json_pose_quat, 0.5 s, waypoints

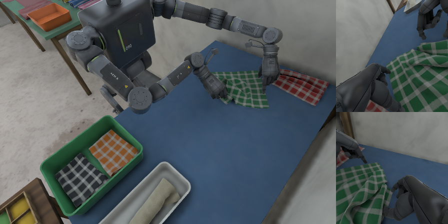R 488 145 39, 12 36 -93, 95 -31 0, 29, tips 15 16 124, 15 77 126, 6 44 74, -10 40 66, -22 39 60. L 614 320 37, 0 0 -100, -59 81 0, 69, tips 15 10 124, 15 -104 124, 6 -44 74, -10 -40 66, -22 -39 60. Base. Camera 778 -454 740, -48 39 -79, 74 66 -12
{"right": {"position": [0.488, 0.145, 0.039], "rotation": [0.114, -0.794, -0.576, -0.156], "gripper": 0.029, "thumb": [0.015, 0.016, 0.124], "index": [0.015, 0.077, 0.126], "middle": [0.006, 0.044, 0.074], "ring": [-0.010, 0.040, 0.066], "little": [-0.022, 0.039, 0.060]}, "left": {"position": [0.614, 0.320, 0.037], "rotation": [0.003, 0.309, -0.951, 0.001], "gripper": 0.069, "thumb": [0.015, 0.010, 0.124], "index": [0.015, -0.104, 0.124], "middle": [0.006, -0.044, 0.074], "ring": [-0.010, -0.040, 0.066], "little": [-0.022, -0.039, 0.060]}, "base": [0.000, 0.000, 0.000]}

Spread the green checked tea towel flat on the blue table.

{"right": {"position": [0.490, 0.141, 0.022], "rotation": [0.126, -0.790, -0.574, -0.178], "gripper": 0.025, "thumb": [0.015, 0.020, 0.124], "index": [0.015, 0.072, 0.125], "middle": [0.006, 0.044, 0.073], "ring": [-0.010, 0.040, 0.065]}, "left": {"position": [0.613, 0.318, 0.023], "rotation": [-0.001, 0.309, -0.951, 0.001], "thumb": [0.015, 0.010, 0.123], "middle": [0.006, -0.044, 0.073], "little": [-0.021, -0.039, 0.060]}}
